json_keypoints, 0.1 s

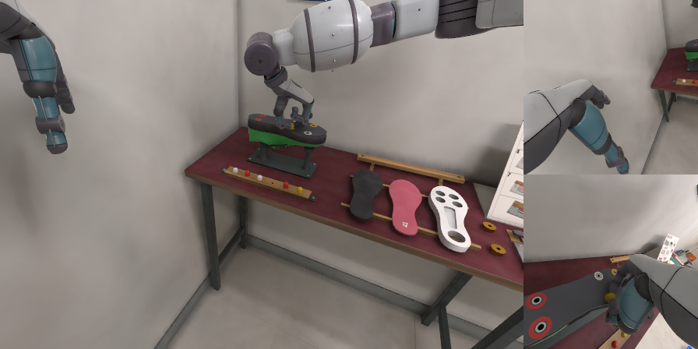R 668 -275 157, 0 0 -100, -28 -96 0, 2, tips 20 42 133, 29 72 135, 9 56 78. L 537 270 336, 0 0 -100, -100 0 0, 119, tips 21 13 152, 30 -130 154, 6 -130 154. Base. Camera 86 195 497, 69 -43 -58, -50 -86 4
{"right": {"points": [668.6, -274.5, 276.7, 671.0, -264.1, 156.6, 664.9, -284.9, 156.7], "thumb": [20.2, 42.2, 132.5], "index": [29.0, 72.4, 135.2], "middle": [9.0, 56.1, 78.4]}, "left": {"points": [536.6, 269.8, 455.6, 467.1, 269.8, 335.7, 606.1, 269.8, 335.6], "thumb": [21.4, 13.5, 151.9], "index": [29.9, -129.6, 153.6], "middle": [5.8, -130.1, 154.5]}, "base": [0.0, 0.0, 0.000]}

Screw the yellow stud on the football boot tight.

{"right": {"points": [669.7, -275.0, 276.5, 672.0, -264.2, 156.5, 665.5, -286.2, 156.6], "thumb": [20.6, 41.3, 132.5], "index": [29.2, 73.2, 135.2], "middle": [9.0, 56.2, 78.4]}, "left": {"points": [537.2, 269.5, 455.8, 467.6, 269.5, 335.8, 606.6, 269.6, 335.8]}, "base": [0.1, 0.1, 0.000]}
